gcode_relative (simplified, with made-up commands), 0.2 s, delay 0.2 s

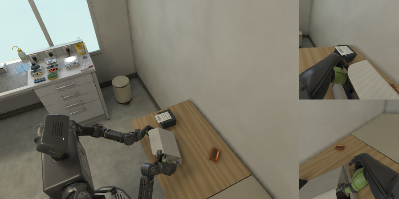R 559 -123 1014, 45 63 -63, 68 -70 -21, 43, tips 15 6 124, 15 84 125, 6 44 74, -10 40 65, -21 39 58. L 583 123 956, 79 -44 -42, -48 -88 0, 0, tips 16 -39 124, 18 -52 125, 7 -45 63, -10 -43 56, -22 -42 51. Base. Camera 266 -598 2106, 25 66 -71, 91 -41 -5

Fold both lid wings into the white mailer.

T1 G91 G1 X14.7 Y0.4 Z9.8 A1.0 B5.1 C6.5 S39.8
